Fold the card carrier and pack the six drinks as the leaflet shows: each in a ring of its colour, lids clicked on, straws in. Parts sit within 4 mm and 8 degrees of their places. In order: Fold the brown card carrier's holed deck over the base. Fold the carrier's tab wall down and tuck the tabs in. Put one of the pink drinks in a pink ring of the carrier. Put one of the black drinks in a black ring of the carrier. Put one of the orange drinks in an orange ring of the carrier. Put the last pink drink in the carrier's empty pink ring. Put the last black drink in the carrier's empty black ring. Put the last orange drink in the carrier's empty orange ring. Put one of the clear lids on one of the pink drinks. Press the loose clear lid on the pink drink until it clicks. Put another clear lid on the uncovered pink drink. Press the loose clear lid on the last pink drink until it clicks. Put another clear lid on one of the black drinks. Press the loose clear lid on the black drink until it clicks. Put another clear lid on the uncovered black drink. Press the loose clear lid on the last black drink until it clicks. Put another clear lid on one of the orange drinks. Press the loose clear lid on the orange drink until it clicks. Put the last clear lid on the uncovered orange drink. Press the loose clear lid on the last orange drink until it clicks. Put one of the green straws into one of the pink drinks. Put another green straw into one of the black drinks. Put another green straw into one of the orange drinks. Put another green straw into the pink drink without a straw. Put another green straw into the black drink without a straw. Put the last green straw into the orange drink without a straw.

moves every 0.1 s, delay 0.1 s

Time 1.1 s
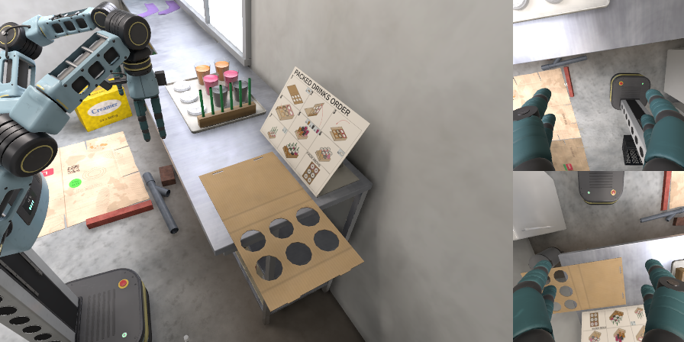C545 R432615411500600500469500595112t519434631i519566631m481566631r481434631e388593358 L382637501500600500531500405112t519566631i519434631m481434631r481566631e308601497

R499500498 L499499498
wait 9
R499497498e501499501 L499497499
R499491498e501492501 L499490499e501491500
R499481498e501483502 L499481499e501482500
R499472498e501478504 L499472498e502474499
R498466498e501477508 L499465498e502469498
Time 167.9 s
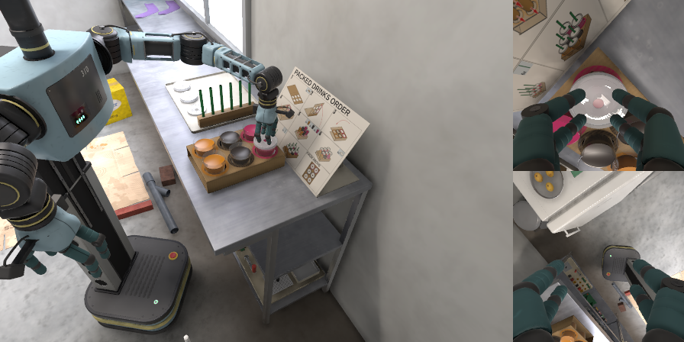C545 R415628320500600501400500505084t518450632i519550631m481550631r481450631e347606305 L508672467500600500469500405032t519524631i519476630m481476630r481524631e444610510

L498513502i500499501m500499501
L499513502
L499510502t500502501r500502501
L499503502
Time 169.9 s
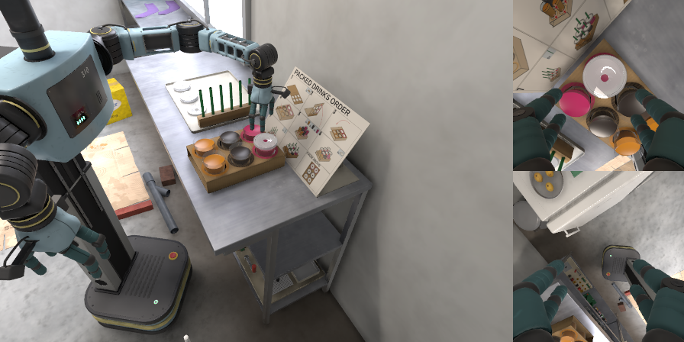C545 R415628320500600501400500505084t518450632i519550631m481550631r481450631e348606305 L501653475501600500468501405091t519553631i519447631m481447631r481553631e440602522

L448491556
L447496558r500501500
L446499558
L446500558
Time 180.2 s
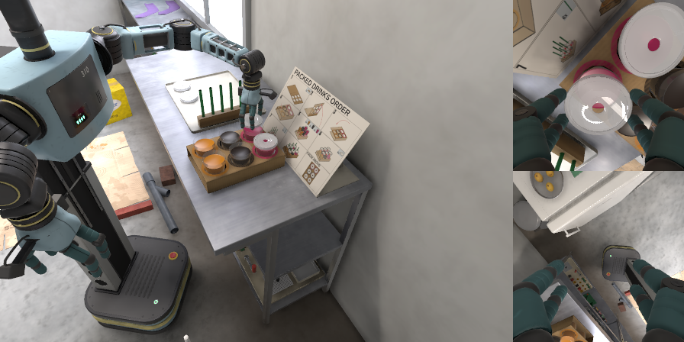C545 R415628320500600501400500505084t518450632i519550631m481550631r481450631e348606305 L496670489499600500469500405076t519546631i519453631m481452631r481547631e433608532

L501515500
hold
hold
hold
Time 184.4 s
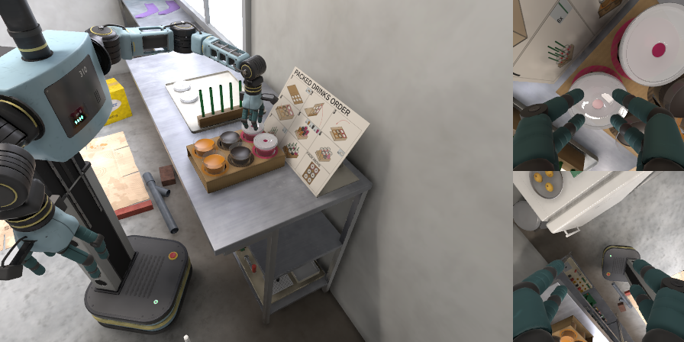C545 R415628320500600501400500505084t518450632i519550631m481550631r481450631e348606305 L497672489500600500469500405034t519525631i519475631m481475631r481524631e433609531

L498485501
L497488500
Lt501499500
hold
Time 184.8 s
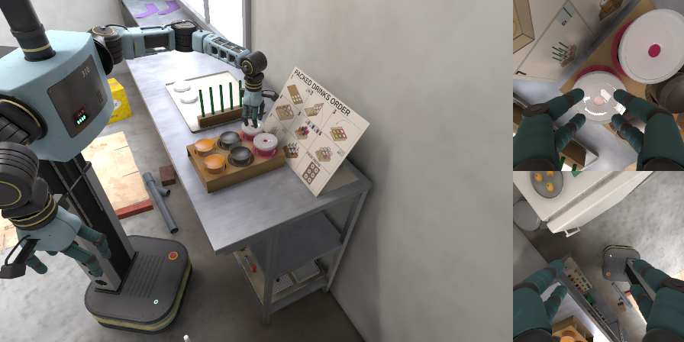C545 R415628320500600501400500506084t518450632i519550631m481550631r481450631e348606305 L496668489500600500468500405035t518526631i519475632m481475631r481526631e433608532

hold
Lr500499500
hold
hold
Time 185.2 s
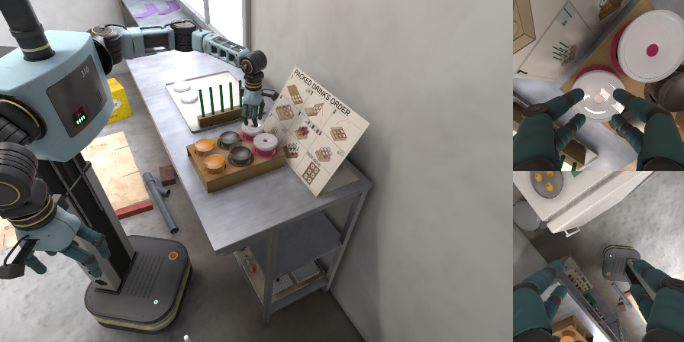C545 R415628320500600501400500505084t518450632i519550631m481550631r481450631e348606305 L497668489500600500469500405034t519525631i519475632m481475631r481525631e433608532

L498489501t500511500i500489500m500489500r500511500
L497478503t500523500i500477500m500477500r500523500
L491463510t500527500i500473500m500472500r500528500
L484454520i500479499m500479499
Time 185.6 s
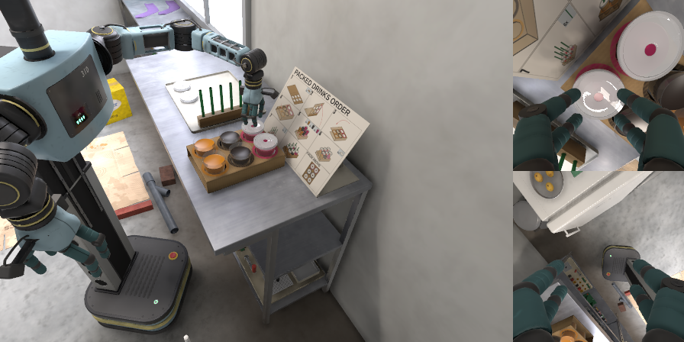C545 R415628320500600501400500505084t518450632i519550631m481550631r481450631e348606305 L496664489500600500469500405062t519540632i519462632m481462632r481538632e432606533

L472458533500501500500
L463468546i500495499
L455481554500502501500
L452491559
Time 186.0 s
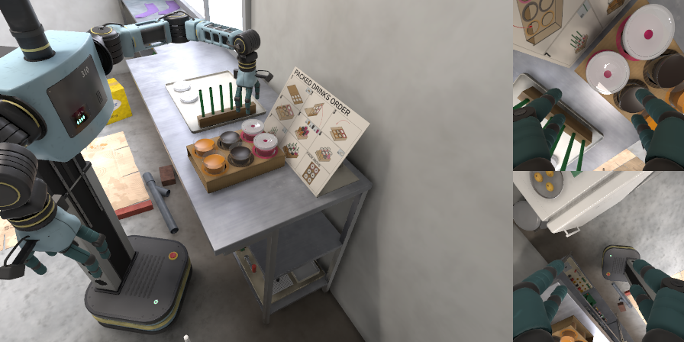C545 R415628320500600501400500505084t518450632i519550631m481550631r481450631e348606305 L488652500501600500468500405091t519554632i519446631m481447631r481554631e422603543

L450496560
L450499560500501501500
L449500560500502501500
L449500560
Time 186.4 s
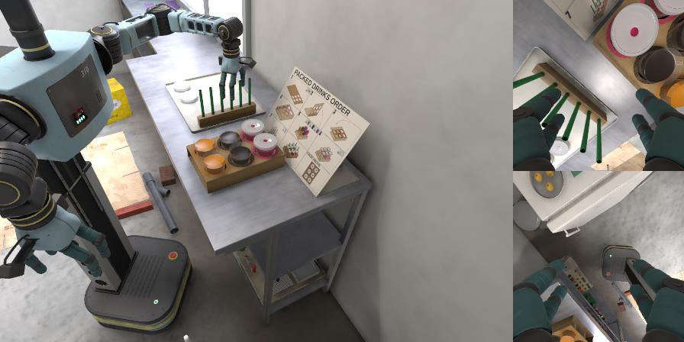C545 R415628320500600501400500505084t518450632i519550631m481550631r481450631e348606305 L473651518501600500467500406092t519554632i519446631m481446631r481554631e402601554

L449500560e434494515
L449501561500501501500e436496509
L449503560500501501500
L450505560500501501500
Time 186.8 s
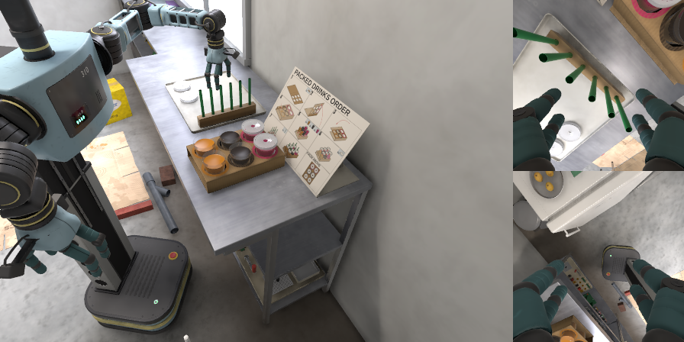C545 R415628320500600501400500505084t518450632i519550631m481550631r481450631e348606305 L458651537501600500465500406092t519554632i519446631m481446631r481554631e382599558

L450509559
L451512559501501500500
L451516558e454499491
L451519558501501500500
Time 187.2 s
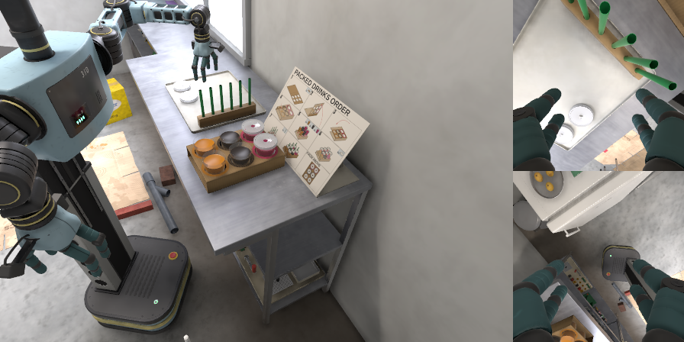C545 R415628320500600501400500505084t518450632i519550631m481550631r481450631e348606305 L443654556501600499464500407092t519554632i519446631m481446631r481554631e364597556

L452523557
L453527555500501501500
L454530554
L456533553e482505493
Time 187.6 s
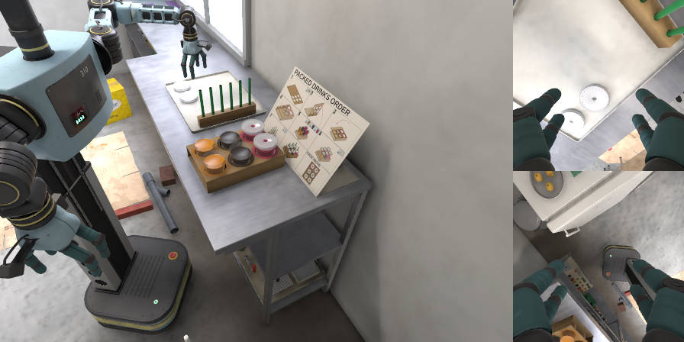C545 R415628320500600501400500505084t518450632i519550631m481550631r481450631e348606305 L428661574500600499463499407092t519554632i519446631m481446631r481554631e355597553

L457537552
L458540550
L459541548501500500500
L462539545
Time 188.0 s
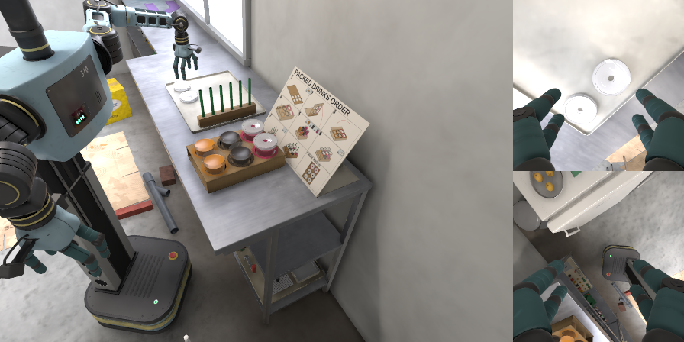C545 R415628320500600501400500505084t518450632i519550631m481550631r481450631e348606305 L415673590500600499463499407092t519554632i519446631m481446631r481554631e352599552

L469532537
L477524528
L486515517
hold
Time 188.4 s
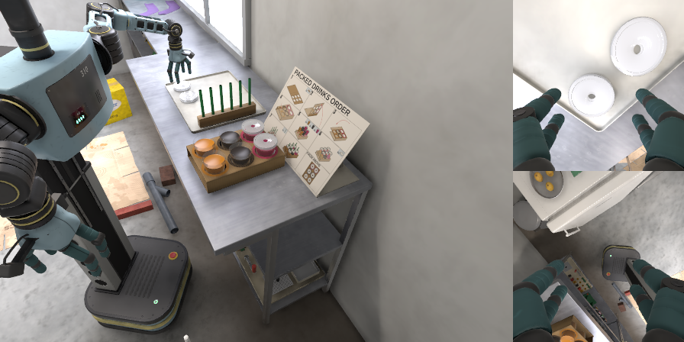C545 R415628320500600500400500505084t518450632i519550631m481550631r481450631e348606305 L406683601500600499463499407092t519554632i519446631m481446631r481554631e354602553

hold
hold
hold
hold
hold
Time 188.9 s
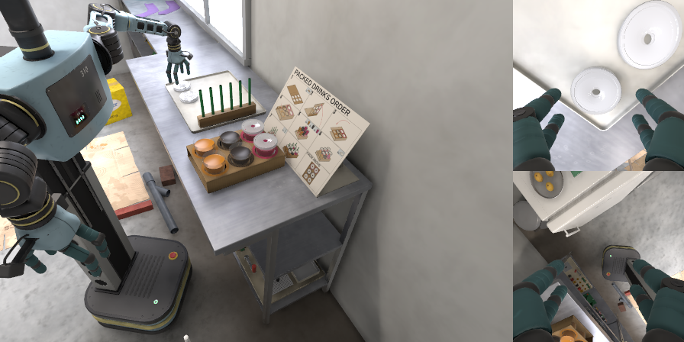C545 R415628320500600500400500505084t518450632i519550631m481550631r481450631e348606305 L405684603500600500463500407092t519554632i519446631m481446631r481554631e354602553

L500499499
L501499498
hold
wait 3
L500506501e501506500
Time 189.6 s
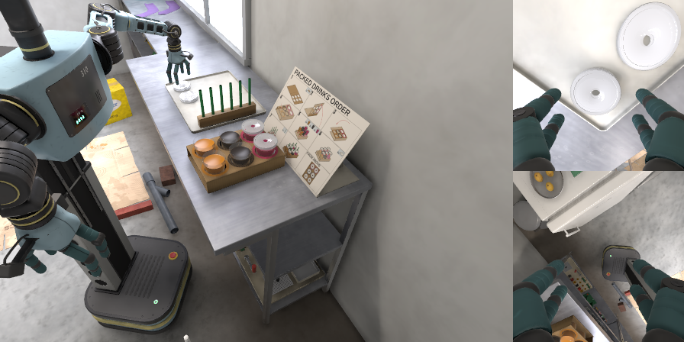C545 R415628320500600500400500505084t518450632i519550631m481550631r481450631e348606305 L405684602500600500463500407092t519554632i519446631m481446631r481554631e354602553

L501513503
L501522503
L501527502
L500526501
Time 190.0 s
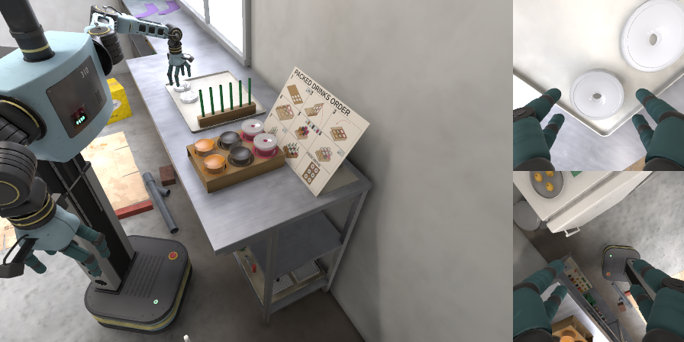C545 R415628320500600500400500505084t518450632i519550631m481550631r481450631e348607305 L405690603500600500463500407092t519554632i519446631m481446631r481554631e356605554

L500521500
L499513500
L499507500
hold
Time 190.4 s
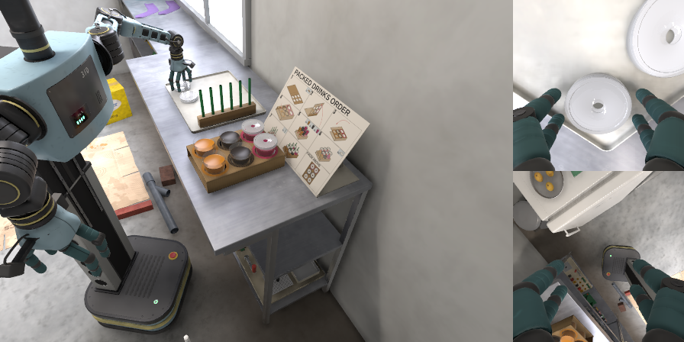C545 R415628320500600500400500505084t518450632i519550631m481550631r481450631e348607305 L405695604500600500463500407092t519554632i519446631m481446631r481554631e358606554

hold
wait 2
Lt500489500i500512500m500512500r500489500
hold
Lt500490500i500511500m500512500r500489500
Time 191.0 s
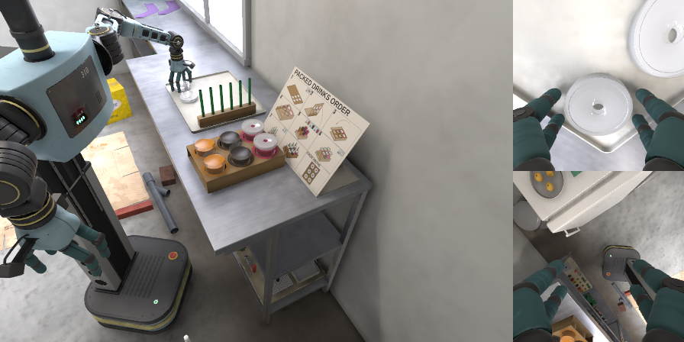C545 R415628320500600500400500505084t518450632i519550631m481550631r481450631e348607305 L405696604500600500463500407082t519549632i519451631m481451631r481550631e358606554

Lt500501500i500500499m500501500r500500499
Lt500498500i500504501m500505501r500496501
hold
Li500505501r500495501
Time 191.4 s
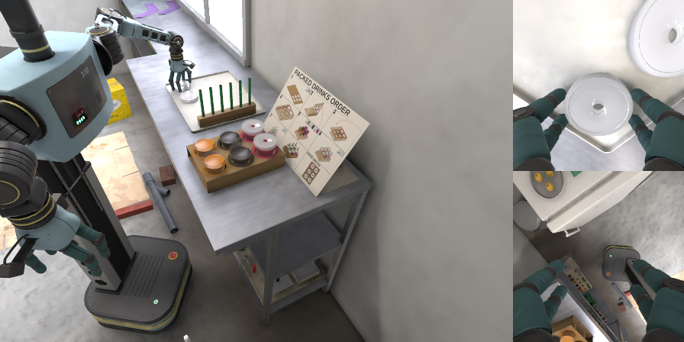C545 R415628320500600500400500505084t518450632i519550631m481550631r481450631e348607305 L405696604500600500463500407077t519547631i519453631m481453631r481548631e358606554

Li500504500
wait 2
L500489499
L500477499
L500459498e485489495
L501445497e482485494
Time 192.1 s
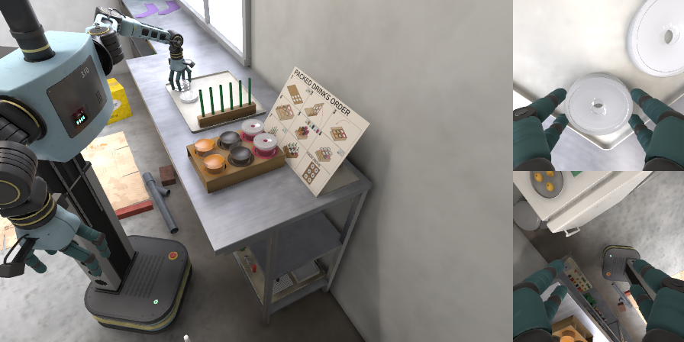C545 R415628320500600500400500505084t518450632i519550631m481550631r481450631e348607305 L405692603500600500463500407077t519547631i519453631m481453631r481548632e356604554

L503434492e480483493
L507429485
L512431475
L517437465
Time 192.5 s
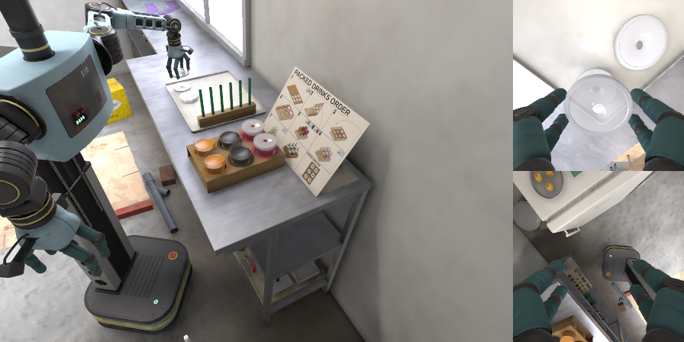C545 R415628320500600500400500505084t518450632i519550631m481550631r481450631e348606305 L407672601500600500463500407077t519547631i519453631m481453631r481548632e350598551

L522447454e490486494
L527457446500499500500e492492495
L531469439
L533480435499499500500
